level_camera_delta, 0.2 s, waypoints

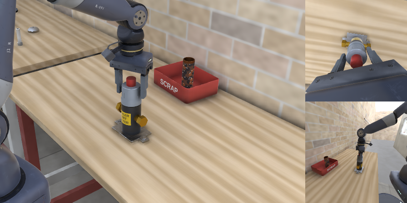R -49 519 990, 0 100 1, -91 0 42, 65. Base. Camera 1509, 1 49 87, 100 -2 0

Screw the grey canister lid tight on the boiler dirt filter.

R500500500500440500499 B500500500
